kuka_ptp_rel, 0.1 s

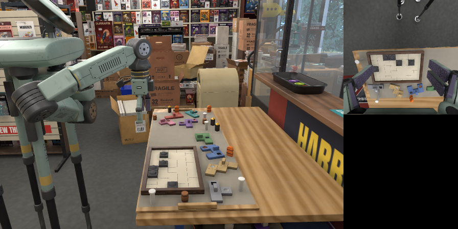R joints 93 110 -54 122 -53 107 -139, 512 -135 217, 0 0 -100, 0 100 0, 120. Torso joints 618. Base. Camera 658 -1038 550, -4 94 -34, 100 3 -2

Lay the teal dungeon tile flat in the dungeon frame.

PTP_REL {A1 -0.09, A2 -0.02, A3 -0.16, A4 -0.08, A5 -0.09, A6 -0.02, A7 -0.05}
GRIP(120.0)
SET_base({forward 10.0, left 15.4, turn_left 0.59})
